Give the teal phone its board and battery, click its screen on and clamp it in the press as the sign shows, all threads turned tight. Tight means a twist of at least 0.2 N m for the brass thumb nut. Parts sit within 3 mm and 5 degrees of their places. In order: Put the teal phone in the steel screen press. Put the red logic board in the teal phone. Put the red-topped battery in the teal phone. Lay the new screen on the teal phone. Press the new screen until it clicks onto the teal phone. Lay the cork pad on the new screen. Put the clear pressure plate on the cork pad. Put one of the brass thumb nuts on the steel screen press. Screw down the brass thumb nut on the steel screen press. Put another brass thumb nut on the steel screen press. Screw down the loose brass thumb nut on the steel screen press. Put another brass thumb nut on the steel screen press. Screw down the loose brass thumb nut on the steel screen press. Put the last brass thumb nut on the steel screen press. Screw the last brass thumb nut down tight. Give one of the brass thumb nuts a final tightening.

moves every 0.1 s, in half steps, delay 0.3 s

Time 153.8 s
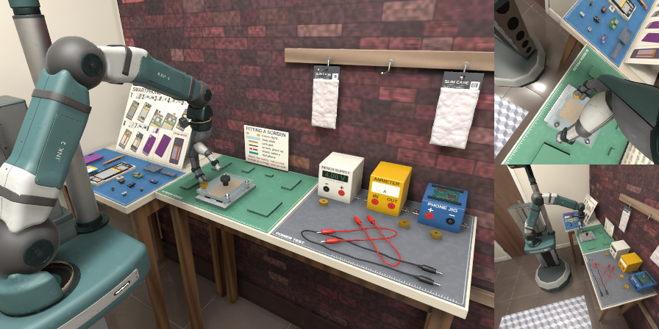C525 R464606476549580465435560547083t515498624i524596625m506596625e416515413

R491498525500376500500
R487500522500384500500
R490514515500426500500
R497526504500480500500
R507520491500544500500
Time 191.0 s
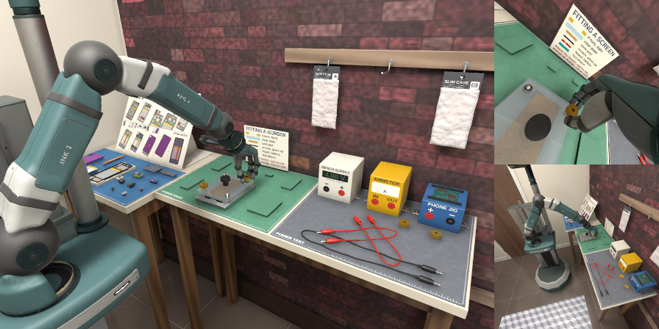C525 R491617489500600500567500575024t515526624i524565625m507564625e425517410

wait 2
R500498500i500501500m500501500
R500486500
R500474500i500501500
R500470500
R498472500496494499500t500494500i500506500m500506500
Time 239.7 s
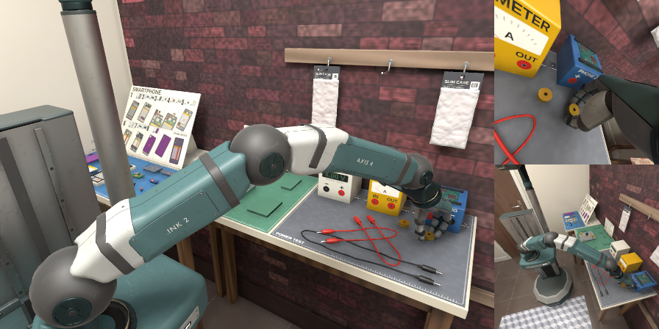C525 R604627421500600500593500537028t515525625i524569626m506569626e500549375

Rt500503499i500499500m500498499
Rt500506498i499498499m500497498
Rt501510497i499496499m500496498
Rt501511497m500495498
Ri499495498
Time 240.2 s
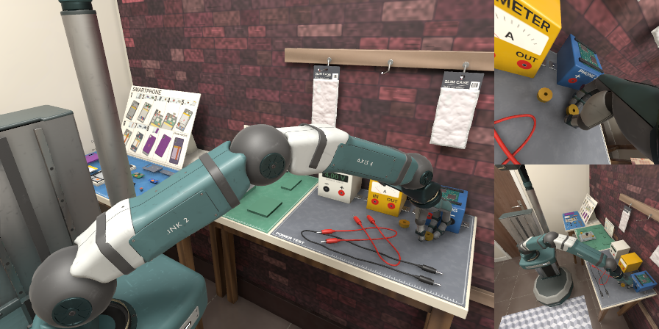C525 R604627421500600500593500537021t515529625i524564625m506564626e500549375

Rm500494498
hold
Ri499495499
R500494500
R500468500
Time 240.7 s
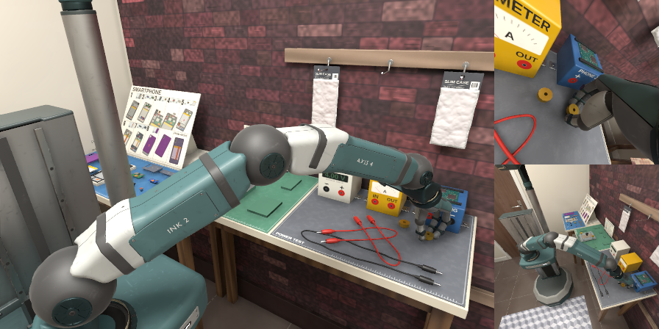C525 R604627421500600500593500537019t515530624i524564625m507564625e500549375

R498438500
R492418503502498498500
R481418511503498494500
R457434524508494483500
R432454535511490474500
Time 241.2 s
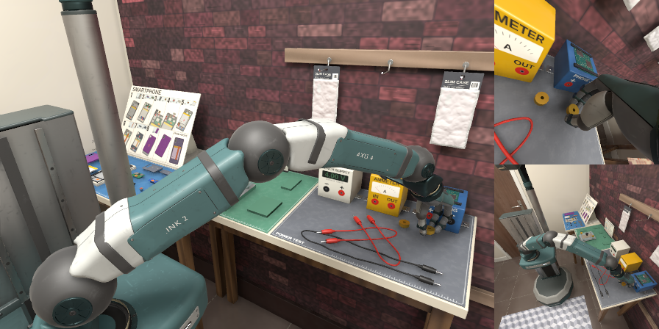C525 R604621421500600500593500537019t516530624i524564625m507564625e499547375

R417474541514488468500
R411490546516488468500
R406498551514486472500
R400498554513484476500
R398498556512484480500
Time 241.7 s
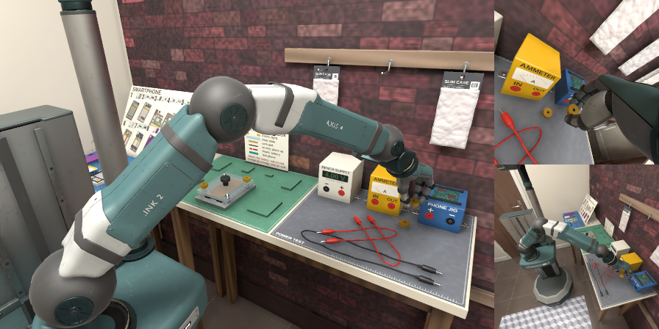C525 R592606428518598508589481542019t516530624i524564625m507564625e485528373

R399500558510484487500t499510498i500495499
R401500560507482493500
R401500560502482498500
R399500560498480502500
R401500562497480504500
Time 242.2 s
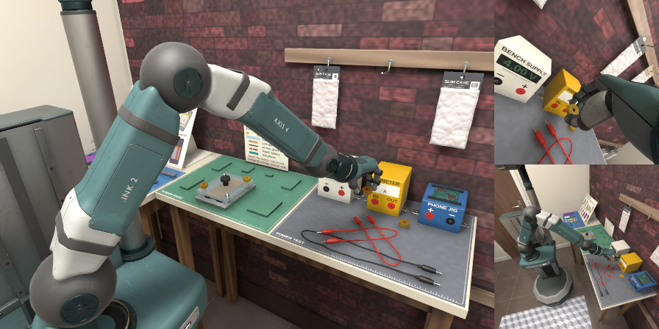C525 R565605443536590524575457551019t515530624i524564625m507564625e468516374

R403500561495480509500
R405500561491480511500
R411500556488482514500
R416502554486482514500
R420502553482482517500
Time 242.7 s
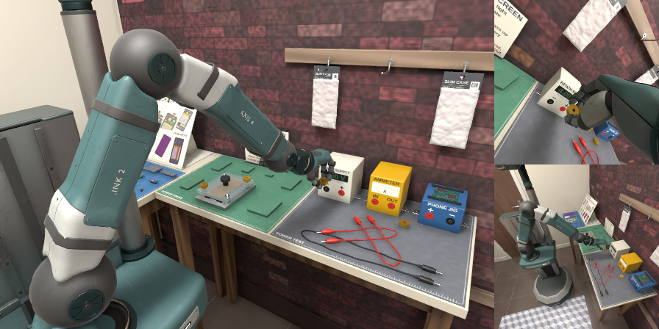C525 R542605457530591528567459562019t515530625i524563625m507564625e460513375

R420502553478482519500
R420502553476482519500
R422504553474484520500t501511497i499496499m499495499
R431504545476486517500
R446502535481488513500
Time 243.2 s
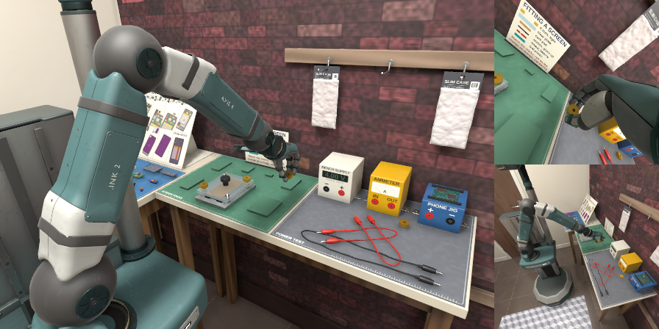C525 R520606470514598517559478577019t515530625i524563625m507564625e454512378

R466500521491494507500
hold
hold
hold
B496500500
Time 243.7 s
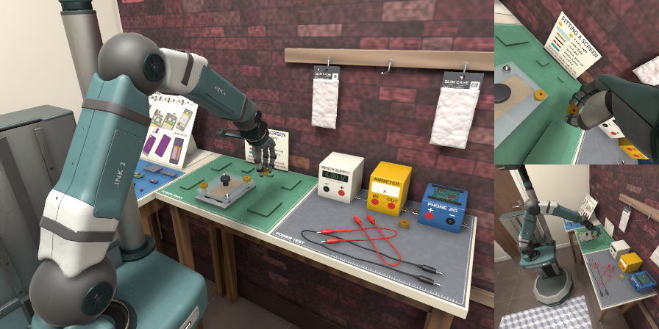C525 R505607479500600500552500586018t515530624i524564625m506564626e452514385

B485500500
B469500500
R496500503 B454500500
B445500500
B443500500
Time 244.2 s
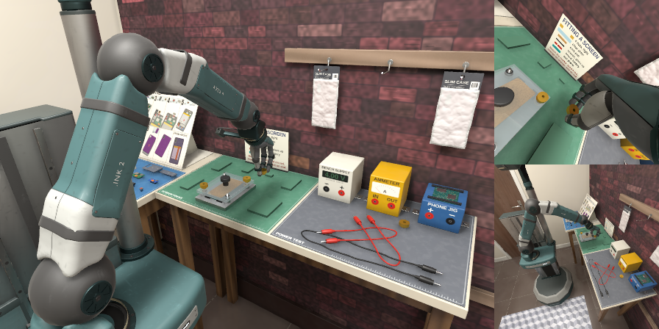C525 R503607480500600500552500585018t515530624i524564625m506564626e450514386

B447500499
B456500499
B469500500
B485500500
hold
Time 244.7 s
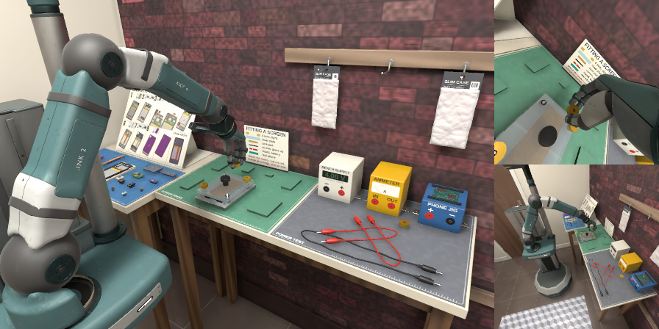C525 R480607496500600500552500586018t515530624i524564625m506564626e428514402

hold
hold
hold
hold
hold
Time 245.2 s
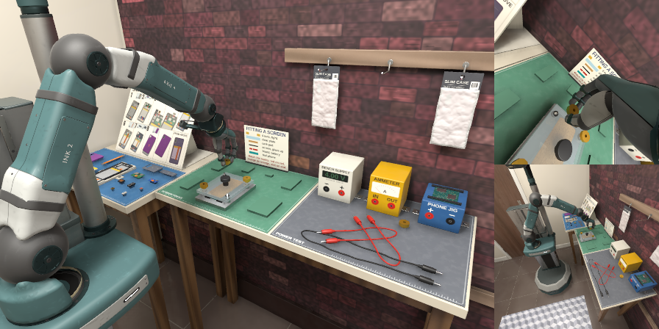C525 R474607501500600500552500585018t515530624i524564625m506564626e422514406

R493520505500498500500
R487538510500496500500
R487542510
R491532507500498500500
R494526503500498500500
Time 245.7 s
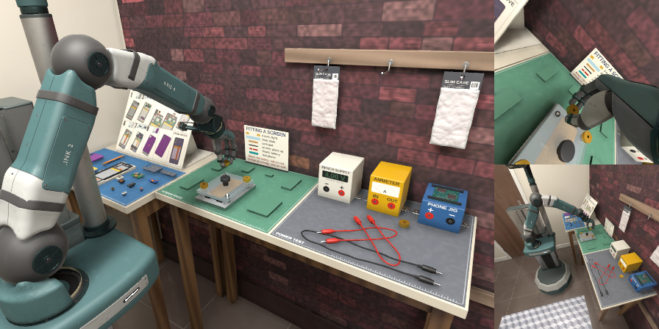C525 R473611502500600500551500586018t515530624i524564625m506564626e422515408

R496522501
R498512500
hold
hold
Rt500505499i499497499m500498499
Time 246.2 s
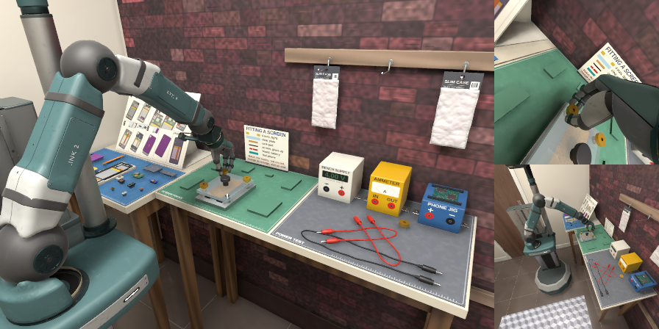C525 R472617503500600500550500587018t515530624i524564625m506564626e423517411

Rt500501500i500500501m500500501
Rt500498500i500502500m500502500
Rt500496500i500504500m500504500
Rt500493499i500507499m500508499
Rt500494500m500506500
Ri500503500m500503500
Rt500499500
hold
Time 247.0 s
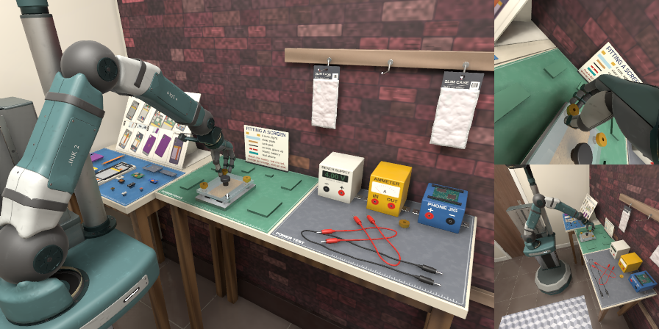C525 R472617503500600500550500587028t515526625i524568626m506568626e423517411

hold
R500492500t500499500
R500478500i500501500
R500470500
R500472500
R498472500487480494500t500489500i500511500m501512499
R492468501465446480500t500477500i500523500m501523499
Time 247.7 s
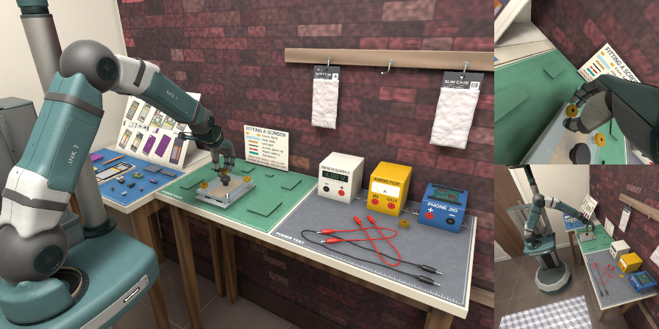C525 R472614503500600500550500587035t515522624i524572626m506572626e423516410

R488468500450420474500t500478500i500521500m500522500
R490474497446408475500m500513500
R494480497449404479500
R498484498451402484500
R502484498454400490500
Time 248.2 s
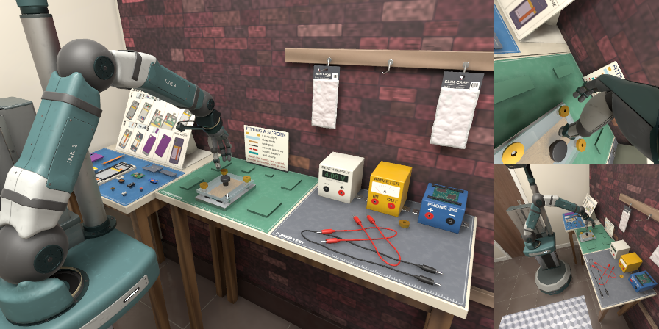C525 R471607502515597482520515597074t515503625i524592626m507592625e422517411

R504484499457398494500
R506484501460398499500
R509486505462400505500
R508492503473400506500
R504498501486398504500
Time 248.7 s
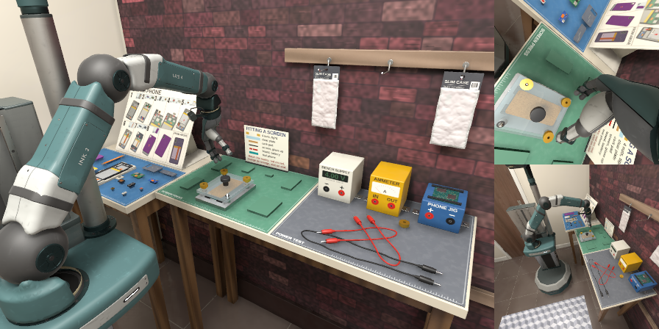C525 R472602501551582473446555564083t515497624i524596626m506596625e425525421

R500502498496400501500
R500504498500402500500
R502506498500402500500
R502506498500402500500
R500506498500424500500
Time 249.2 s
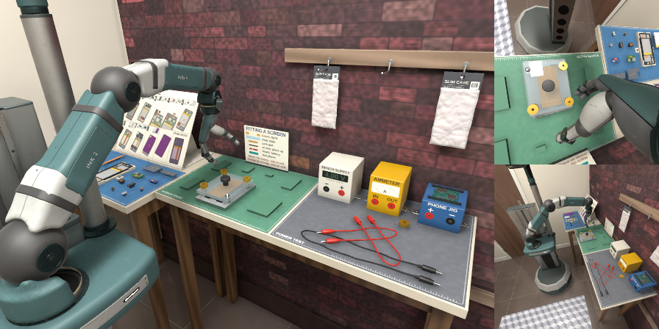C525 R473600503559580510421560487083t515497624i524596626m506596625e426530426

R500502500500462500500
R500500502500488500500
hold
hold
R517508518500502500500
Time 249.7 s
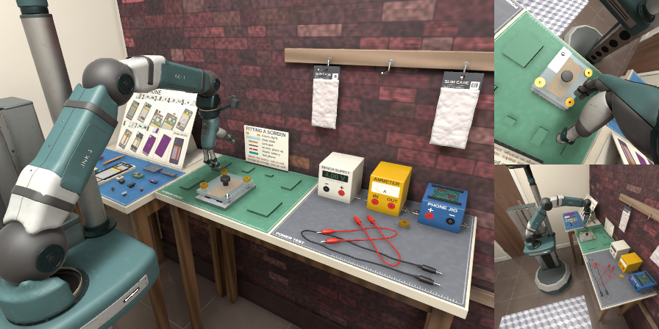C525 R473602504539580546449560439083t515497624i524596626m506596625e425526422

R533516534500504500500
R528522529
R510520511
R500520500
R500524498500508500500
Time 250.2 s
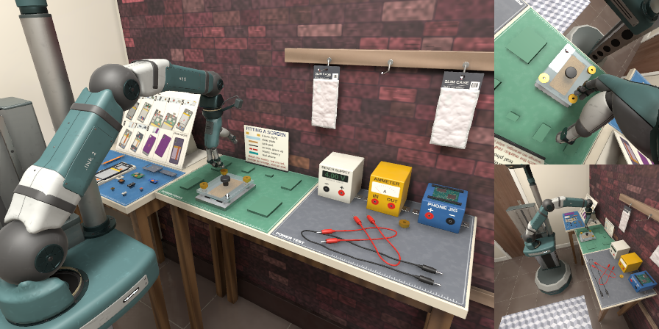C525 R476603508539580546448560439083t515497624i524596626m506596625e428531426

R507518491500550500500
R514516484500594500500
R515514480502618500500i500505499
R511514476502624498500i500506499
R506514473502626498500i500507499m501503500
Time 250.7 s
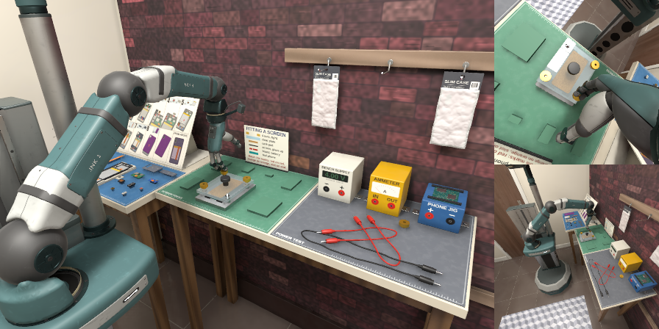C525 R478607508545580539440560447081t515497624i524592626m506595625e429534428

R503514473502626500500i500508498
R495514474500626500500i501509498
R489514475500626500500i501509499m501503501
R483514480500626500500i501509499
R480514483500626500500i500510499
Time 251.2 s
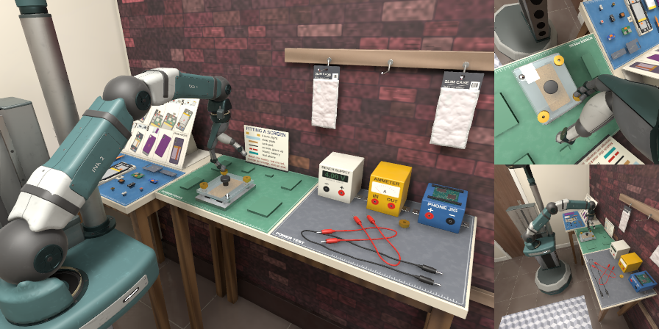C525 R479607500556580479425560528081t515497624i523592626m506595625e431536429

R476516489498626502500i500510498
R475516493498624502500i500511498
R476516499498624502500
R474516505496626503500i500512498
R477516511497628504500i500512497
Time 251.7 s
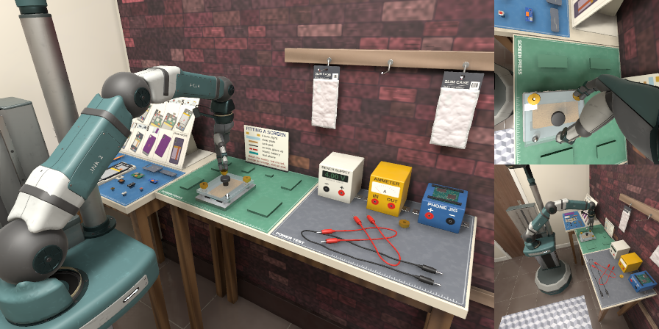C525 R471607494499581441502559581082t515497624i524593626m507596625e431533425

R480516517497626504500i500512497
R487516520497626504500i500513497
R491516523497626504500i500513497
R497516525497626504500m500503501
R501516524497626504500
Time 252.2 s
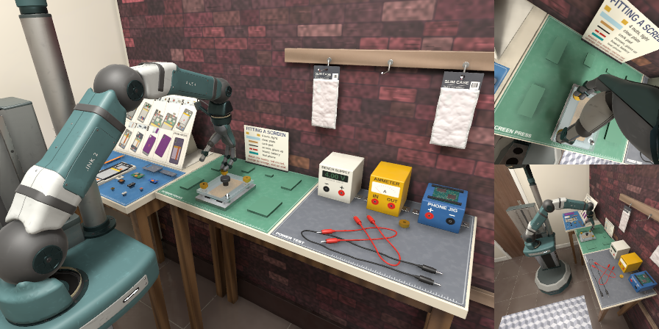C525 R464607499450581471569558543082t515497624i524594626m507596625e430529423

R507516523497626504500i500514497
R513516522497626504500i500514496
R518518518496626503500
R522518513496626503500
R523518507498626502500i500514497
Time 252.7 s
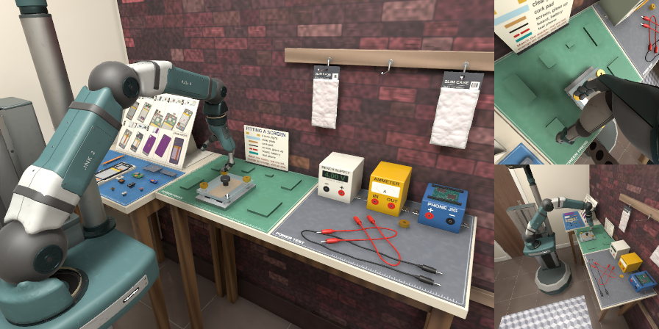C525 R465607508450580534568560458083t515497624i524595626m507596626e428528423

R523514503498618500500i500514497m499504500
R514502500500576500500
R504492499500522500500
R488490500500458500500
R478494499502408500500m500499500
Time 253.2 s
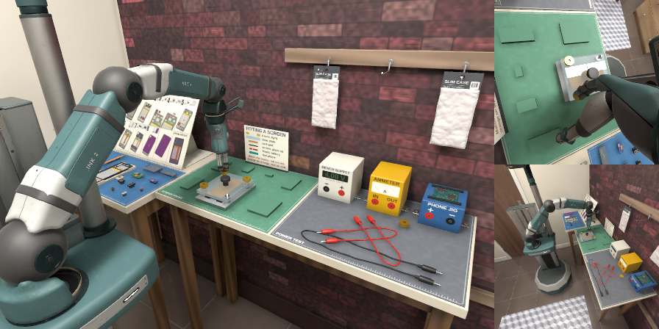C525 R473607511506580560492560420083t515497624i524595625m507595626e428532426

R473498496502382500500i500497501m500497500
R474498489500376500500i500490503
R478500485500376500500i500489503
R481500480500376500500
R487500476500376500500
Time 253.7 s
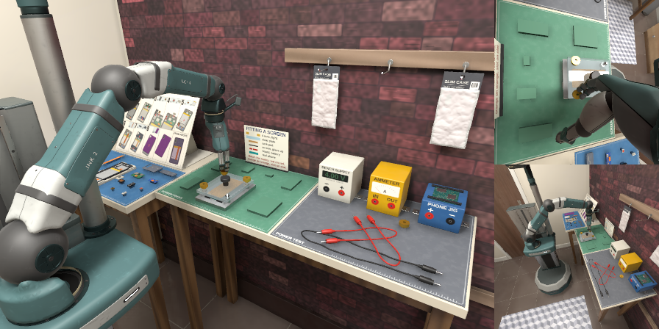C525 R469605511481580557526560424090t515497624i524608622m506598626e428530424

R490500473500376500500i500498500
R496500472500376500500i500499500
R502500471500376500500
R510500472500376500500
R515500476500376500500
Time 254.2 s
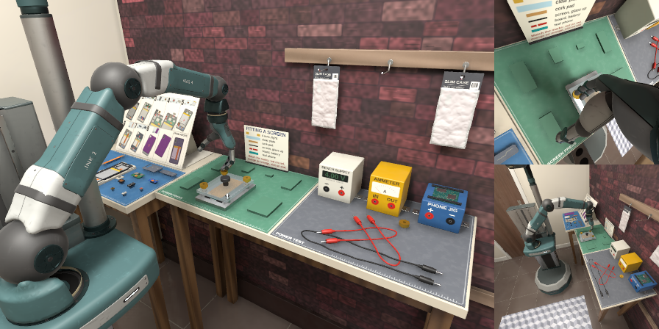C525 R463605503440580501580560499084t515497624i524596625m506596626e429529423

R520500481500376500500
R522500485500384500500
R515500492500426500500
R506500497500470500500
hold
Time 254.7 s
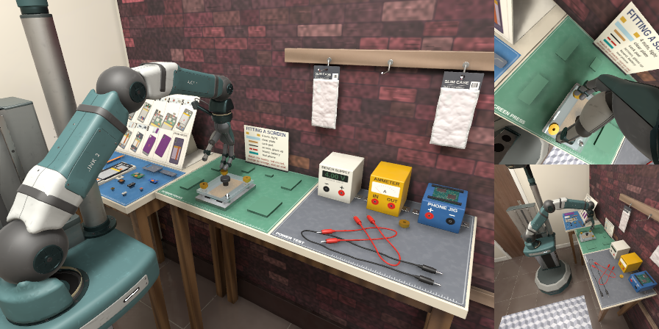C525 R467605495467580450544560567084t515497624i524596625m506596626e431531424

hold
R512500498500452500500
R522500499500402500500
R527500504500378500500
R525498509500376500500
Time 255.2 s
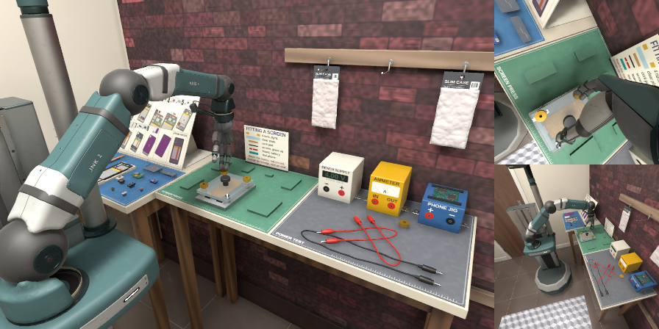C525 R469605494485580442519560578084t515497624i524596625m506596626e431532425

R522500513500376500500
R518500518500376500500
R513500524500376500500
R510498527500376500500
R504500528500376500500
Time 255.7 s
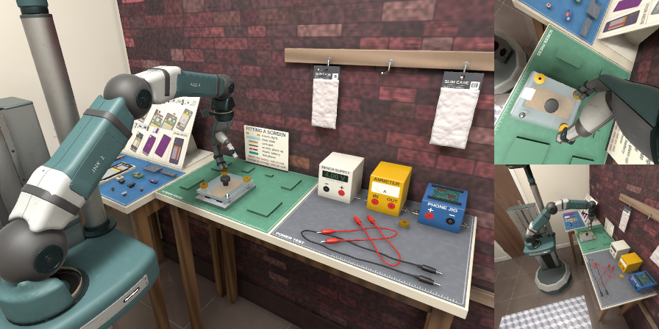C525 R478606496541580456445560558084t515497624i524596625m506596626e432535427

R497500527500376500500
R489500524500378500500
R487500522500384500500
R490514513500426500500
R497524504500480500500
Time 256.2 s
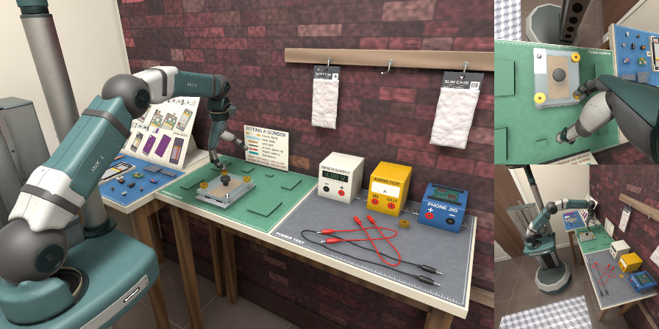C525 R480606505557580518424560476084t515497624i524596625m506596626e430535428

R505520491500544500500
R514516484500594500500
R515514480500620500500i500505500m501502500
R513514474502626500500i501506499m501503500
R506514473502628498500i501507499
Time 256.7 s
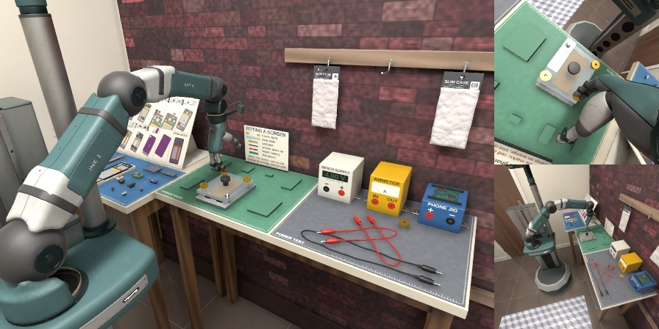C525 R478607507548580536436560452080t515497624i523591626m506594625e430535428

R500514472502628500500i501508498m502504500
R494514473500626500500i501509498
R489514475500626500500i501510498m502504500
R483514478500626500500
R480514483498626500500i501510499
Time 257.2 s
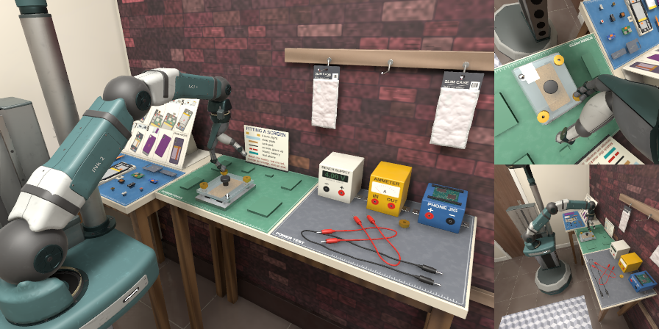C525 R479607499554580473429560537081t515497624i523592626m506595625e431536428

R476514489498626502500i501510499
R473516496498626502500i501510499m501503501
R474516501498628502500i501511498
R474516505496626503500
R478516513497626504500i501512497
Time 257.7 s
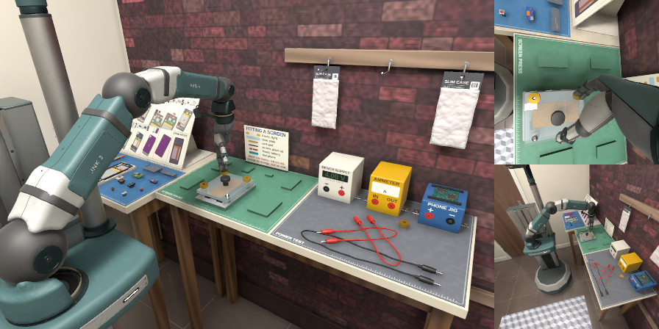C525 R472607494506581441493559580082t515497624i524593626m507596625e432534426

R480516517497626504500i500513497
R485516522497628504500
R489516526497628504500i500513497
R497516527497626504500i501514496m500503500
R503516526497626504500i501514496
